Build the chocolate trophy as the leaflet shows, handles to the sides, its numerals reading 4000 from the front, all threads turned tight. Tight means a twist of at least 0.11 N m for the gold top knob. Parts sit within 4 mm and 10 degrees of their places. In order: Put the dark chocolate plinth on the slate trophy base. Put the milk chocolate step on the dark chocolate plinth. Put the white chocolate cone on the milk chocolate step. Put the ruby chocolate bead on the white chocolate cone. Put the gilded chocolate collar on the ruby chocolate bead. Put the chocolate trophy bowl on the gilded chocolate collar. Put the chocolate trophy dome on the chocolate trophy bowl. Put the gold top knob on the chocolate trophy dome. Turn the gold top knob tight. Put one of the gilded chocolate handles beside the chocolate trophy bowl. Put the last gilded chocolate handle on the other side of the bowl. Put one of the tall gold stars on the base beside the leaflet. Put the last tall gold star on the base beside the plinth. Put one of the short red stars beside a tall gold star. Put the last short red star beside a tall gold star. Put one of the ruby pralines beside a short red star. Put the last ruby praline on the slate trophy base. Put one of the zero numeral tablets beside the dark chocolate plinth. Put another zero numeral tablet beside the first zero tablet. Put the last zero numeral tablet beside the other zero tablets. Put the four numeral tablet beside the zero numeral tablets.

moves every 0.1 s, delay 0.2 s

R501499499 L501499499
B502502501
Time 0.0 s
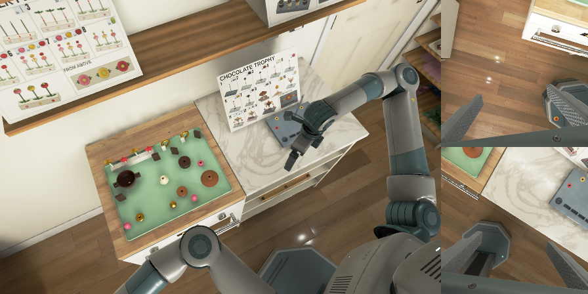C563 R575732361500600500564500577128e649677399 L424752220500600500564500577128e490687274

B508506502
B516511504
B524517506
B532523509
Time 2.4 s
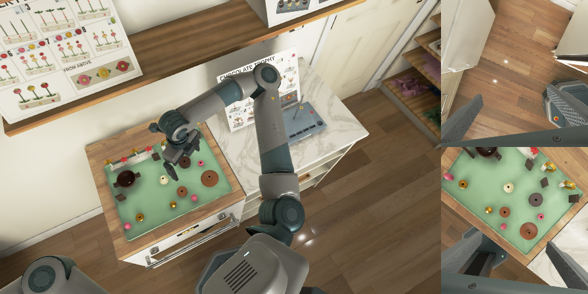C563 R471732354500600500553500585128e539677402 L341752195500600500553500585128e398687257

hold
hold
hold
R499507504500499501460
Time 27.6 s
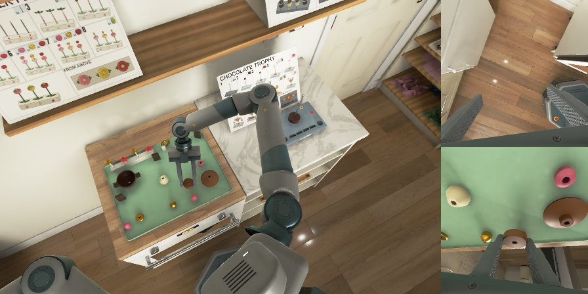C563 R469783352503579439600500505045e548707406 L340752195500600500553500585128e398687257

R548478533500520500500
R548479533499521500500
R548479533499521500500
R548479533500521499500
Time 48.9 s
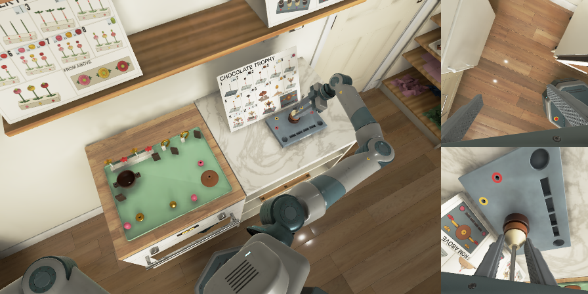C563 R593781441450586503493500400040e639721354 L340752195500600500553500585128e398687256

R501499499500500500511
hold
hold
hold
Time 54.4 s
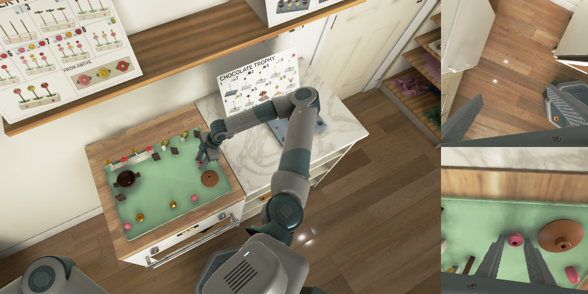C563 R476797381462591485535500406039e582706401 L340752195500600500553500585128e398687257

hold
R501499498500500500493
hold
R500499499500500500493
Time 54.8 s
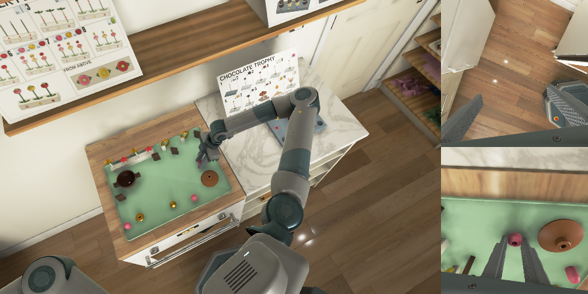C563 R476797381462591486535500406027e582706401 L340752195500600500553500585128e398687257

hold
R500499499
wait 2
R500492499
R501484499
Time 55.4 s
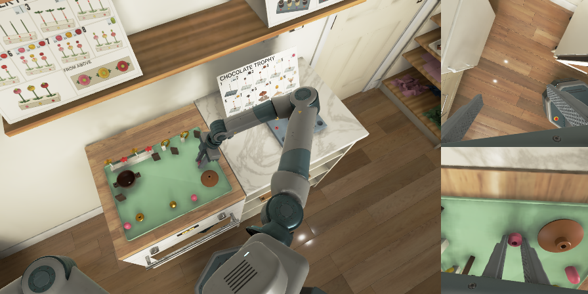C563 R476797381462591486535500406026e582706401 L340752195500600500553500585128e398687257

R506477501
R512474504
R523473510500502500500
R533472516500504500500
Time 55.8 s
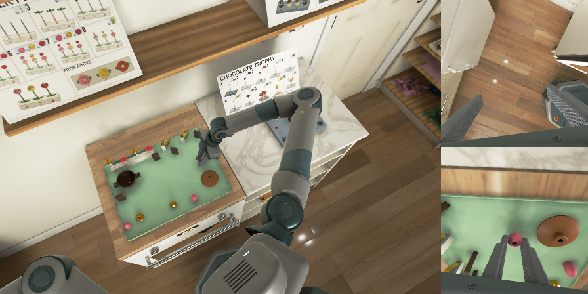C563 R477791382462591486535500406026e584706400 L340752195500600500553500585128e398687257

R543472521500508500500
R548471525500512500500
R551471527500516500500e553512468
R552472528500518499500e550516467
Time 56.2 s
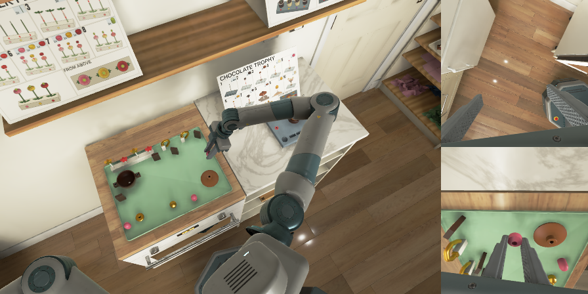C563 R489782388460591488529500404026e598706394 L340752195500600500553500585128e398687256

R553473527500518499500
R553474528500519499500
R553475529500519499500
R554475529500519499500e532512468
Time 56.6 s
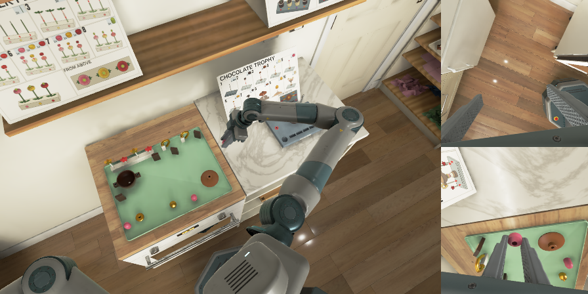C563 R508772398459591497508500400026e617711382 L340752195500600500553500585128e398687256

R554475529500519500500e528513469
R554474529500519500500e523512472
R554474529500519499500e520509475
R555474528500519499500e516507478
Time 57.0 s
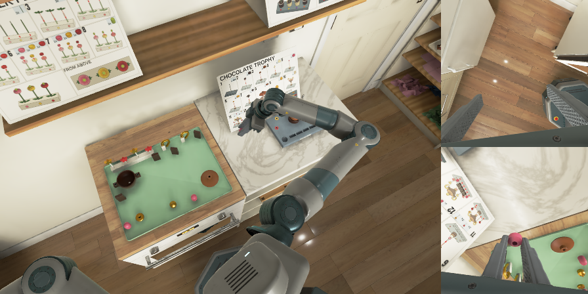C563 R527763408459591506485500401026e629716369 L340752195500600500553500585128e398687256

R555475529500519499500
R555475529500520499500
R555474529501520499500e510499486
R555474529501519499500e508500488
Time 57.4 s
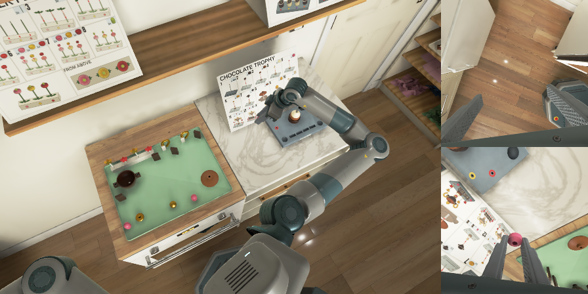C563 R546755418462591515462499407026e636719360 L340752195500600500553500585128e398687256

R555474529501519500500e506498491
R555475529500519500500e505496493
R556476529500519499500e503493497
R555476529501518499500e501492500
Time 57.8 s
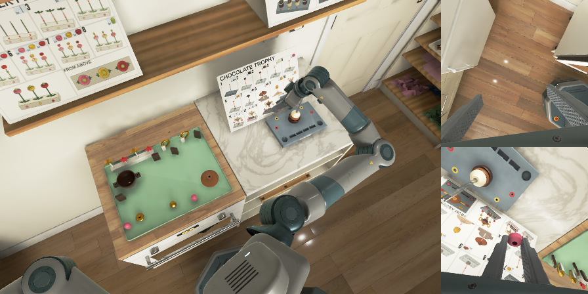C563 R566746428466591523442499419026e640719354 L340752195500600500553500585128e398687256

R553478527501515499500e502491499
R548481524501510499500e500492502
R537492518501506499500
R524501512
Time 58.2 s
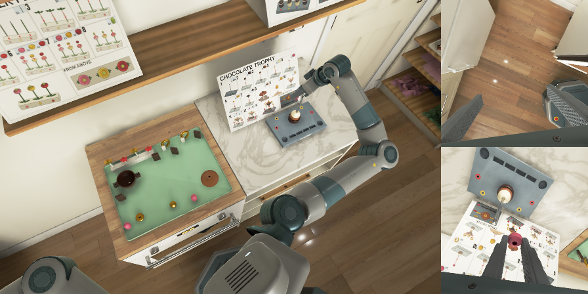C563 R585738438472591529427499432026e641717353 L340752195500600500553500585128e398687256

R512505506
hold
R501500500
hold
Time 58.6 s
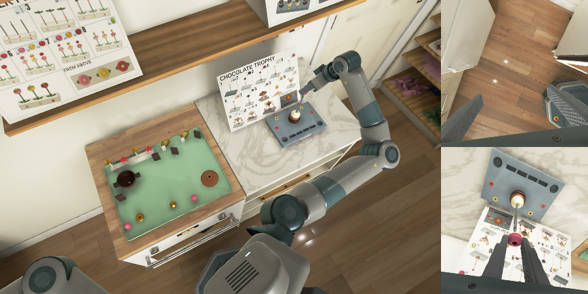C563 R594738442473591531424500434026e641716352 L340752195500600500553500585128e398687256

hold
R500502499
R500504499
R500506499
R501506498
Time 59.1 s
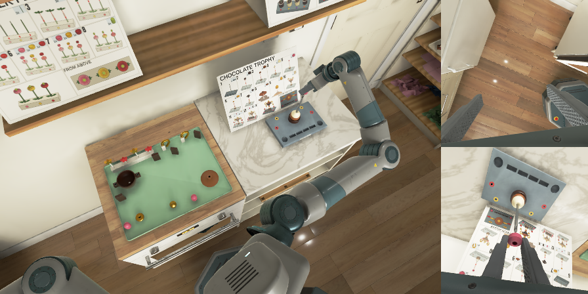C563 R594739442473591531424500434026e641717352 L340752195500600500553500585128e398687256

R501507498
R501507498
R500507499
R500507499
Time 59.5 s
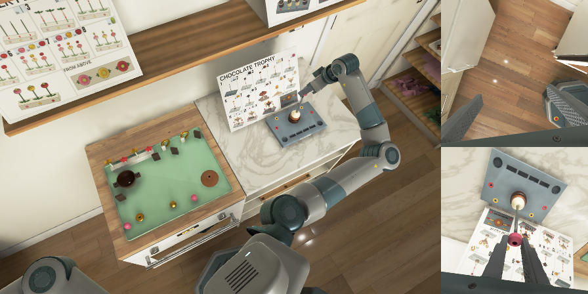C563 R594742442473591531424500435026e642717351 L340752195500600500553500585128e398687256

R500508499
R500510498e499506500
R500513498
R500517498
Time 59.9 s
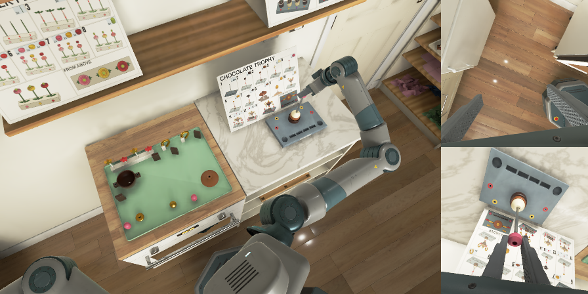C563 R594745443473591531424500435026e642718350 L340752195500600500553500585128e398687256

R501523498
R501529499
R501533499e501512494
R500535499e500514495
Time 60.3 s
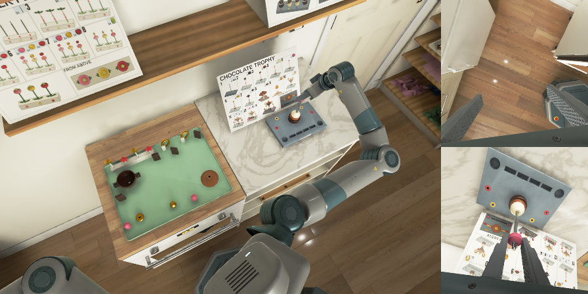C563 R594752442473591531425500434026e643721349 L340752195500600500553500585128e398687256

R500535498e500513495
R500533498e500512495
R500529498
R500523498
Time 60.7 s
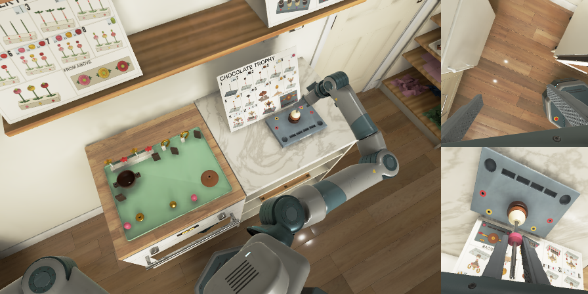C563 R594765443473591531424500435026e643725346 L340752195500600500553500585128e398687256

R500517499
R501513499
hold
hold
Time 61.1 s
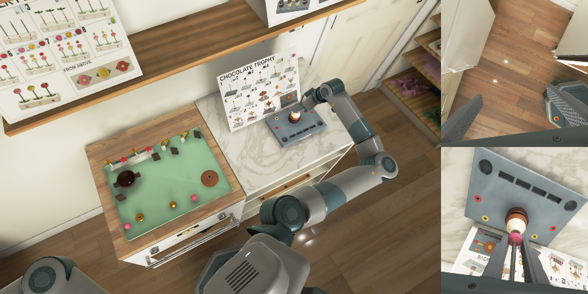C563 R594774442473591531425500434026e643728344 L340752195500600500553500585128e398687256

hold
R500499498
hold
R500499499500500500510
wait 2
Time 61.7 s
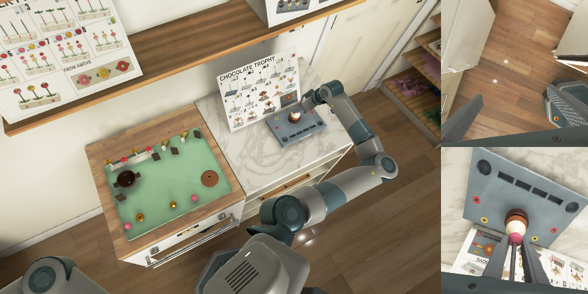C563 R594775442473591531424500434026e643728344 L340752195500600500553500585128e398687256

hold
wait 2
R507492492
R513485485e506500488
R518476474e510499479
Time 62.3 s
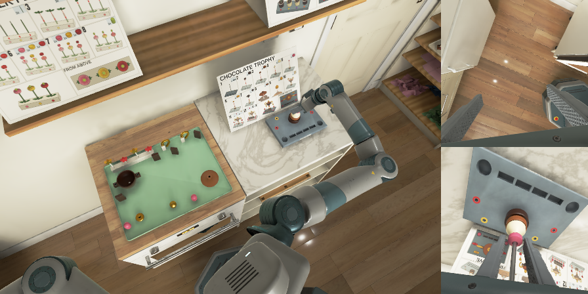C563 R594775443473591531424500434036e643728344 L340752195500600500553500585128e398687256

R514471466500499500500e511498476
R493475462499498500500e509496481
R468484462499497499518e504496492
R447493467499495498500e498497506
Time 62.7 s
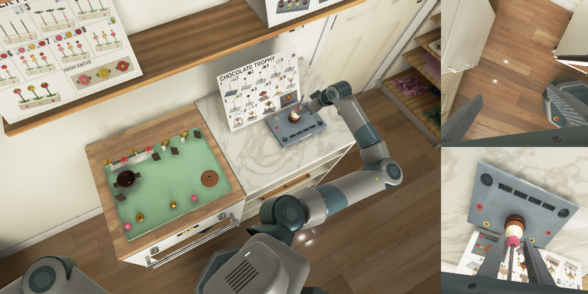C563 R598768435473591531425500434036e646728337 L340752195500600500553500585128e398687256

R439499471499494498500e495496514
R436502473499493498500e492494522
R436504473498492498500e490493527
R436503473498491498500e486493533
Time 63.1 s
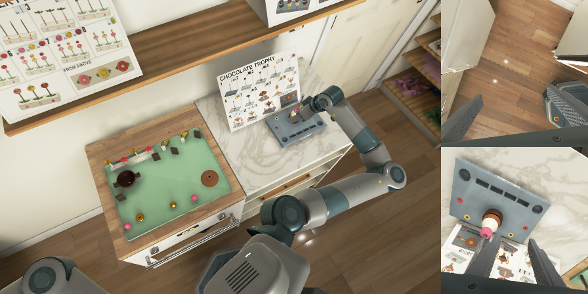C563 R584765424474592529428502431054e647727336 L340752195500600500553500585128e398687256

R436503473498491499500e483492536
R436503473499492499500e480491539
R437503473499492499500e476490542
R437502472499492498500e471487547
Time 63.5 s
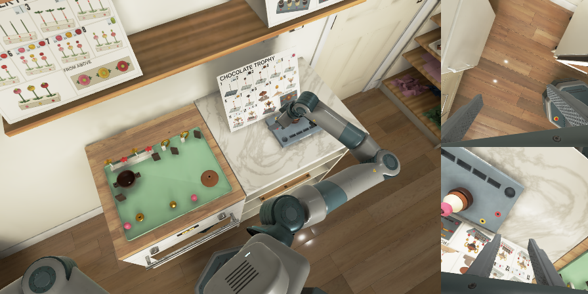C563 R561766415474593525435502424054e643724347 L340752195500600500553500585128e398687256

R437502472499491499500e467484548
R437502471499491499500e464482549
R438503470498492499500e459479550
R439503469498492499500e453479550
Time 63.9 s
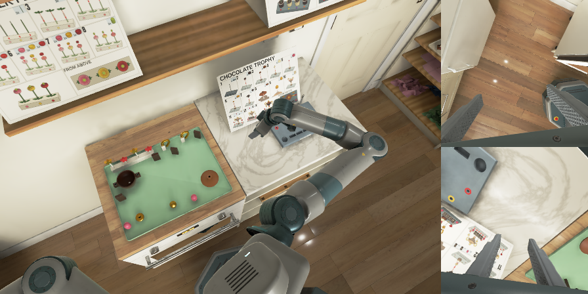C563 R538768406474594522443503418054e634720363 L340752195500600500553500585128e398687256

R440504467499492499500e447478549
R441505465499491499500
R442506464499491499500
R442506462498492499500
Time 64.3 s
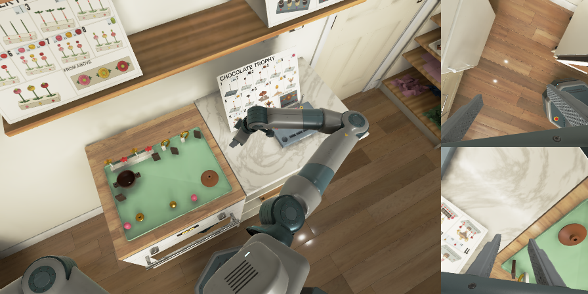C563 R516769397474595518451503413054e618712380 L340752195500600500553500585128e398687256

R443507461499492499500
R444507460499492499500
R445508459499491500500e421481526
R446508458498491500500
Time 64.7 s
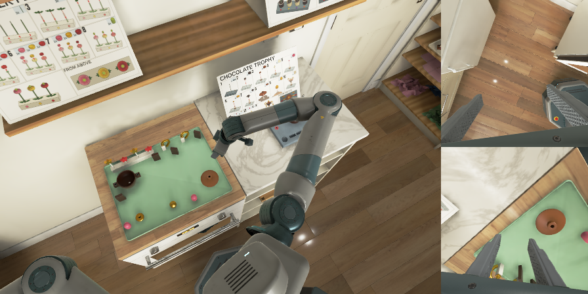C563 R495772384475596514460503408054e594704396 L340752195500600500553500585128e398687257

R447508458499492500500
R448509456499492499500
R448510455499492500500e415494503
R448510455498492500500e419497498
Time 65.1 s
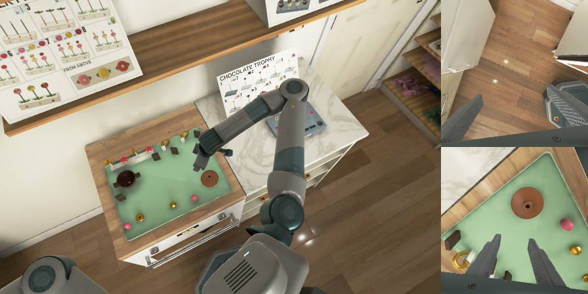C563 R475775371475596510470502405054e566698405 L340752195500600500553500585128e398687257

R449510455498492500500e422498493
R449510455499494500500e423502489
R449510455500495501500e423504483
R449511455e427506480
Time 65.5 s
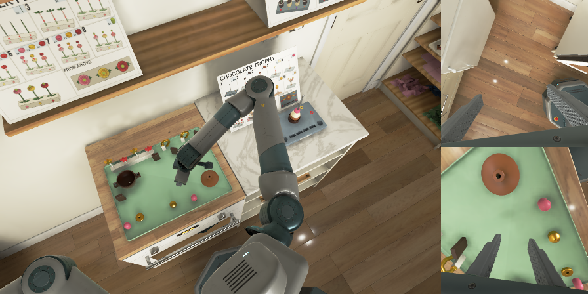C563 R456780355475597506479500402054e537696405 L340752195500600500553500585128e398687257

R450511456e430508475
R450511456e432509471
R450510457e436509468
R451509458e441509466
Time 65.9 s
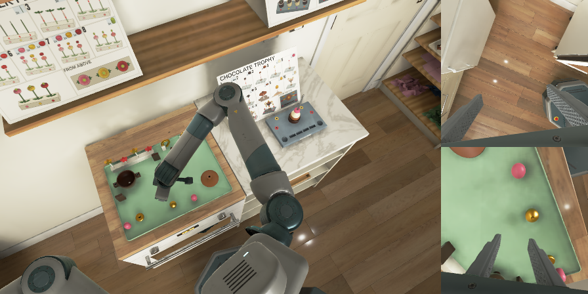C563 R438784340475597505483500401054e510698398 L340752195500600500553500585128e398687257

R455510461e449510467
R463507467
R472505475
R484503485
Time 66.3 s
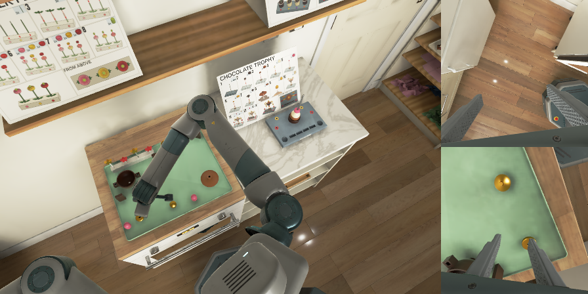C563 R420788326475597505483501401054e488700387 L340752195500600500553500585128e398687257

hold
R499499499
R501499501499500500500
hold
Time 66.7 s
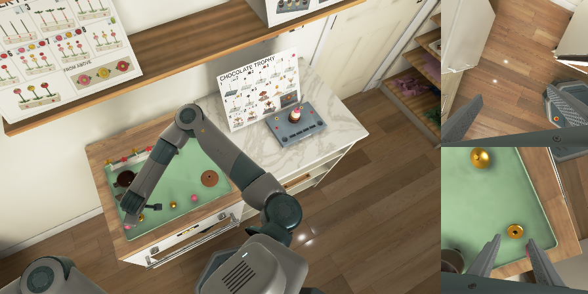C563 R412789319475597505483501401054e480702381 L340752194500600500553500585128e398687257

R501499500
hold
hold
hold
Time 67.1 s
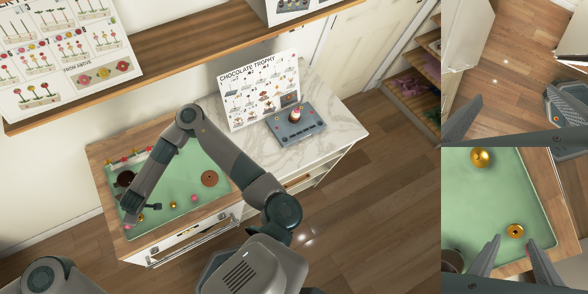C563 R412789319475597504483500401054e480702381 L340752195500600500553500585128e398687257

R502499501
hold
R502500501
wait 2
R501507500
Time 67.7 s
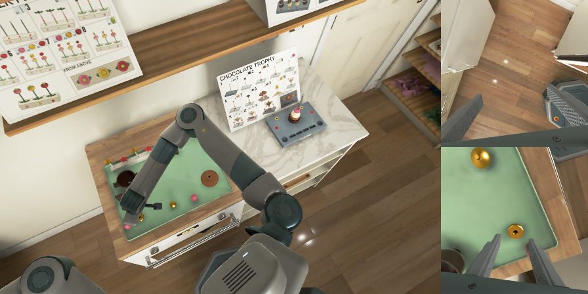C563 R412789319475597504483500401054e480702381 L340752195500600500553500585128e398687257

R501515499
R501520499
R501519500
R501512500
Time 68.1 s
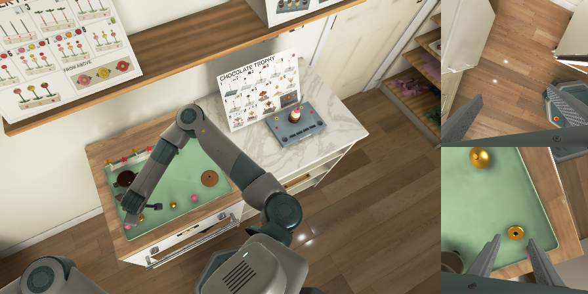C563 R412792319475597504483500401054e480704381 L340752195500600500553500585128e398687257

hold
hold
R502499500501500501493
hold
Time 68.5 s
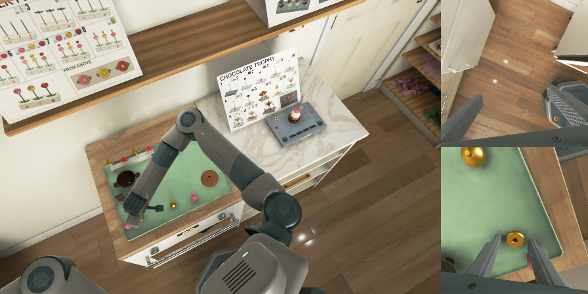C563 R412797319475597504483500401054e480708381 L340752195500600500553500585128e398687257

R501499500500500500493
R501499500
R501499500500500500493
hold
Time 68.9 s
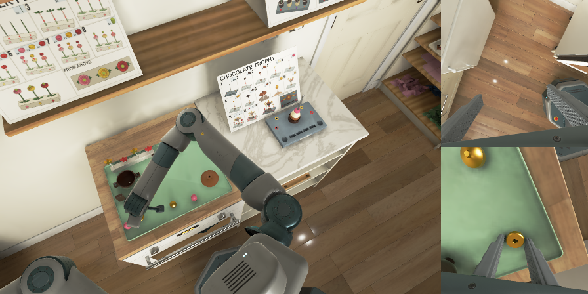C563 R412797319474597505483500401042e480708381 L340752195500600500553500585128e398687257

R501499500500500500493
hold
hold
hold
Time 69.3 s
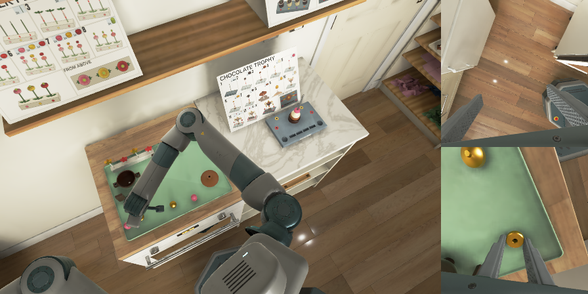C563 R412797319475597505483500401034e480708381 L340752195500600500553500585128e398687257

R501492500500500500493
R502484501e500488501
R506477505
R512476512
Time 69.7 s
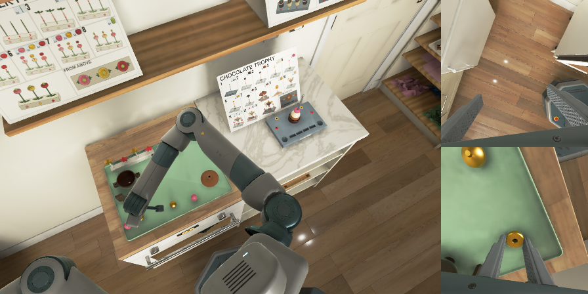C563 R412796319475597504483500401034e480708381 L340752195500600500553500585128e398687257

R520476524
R528478534500501500500
R534478543e547486531
R538480548500502500500e554485532
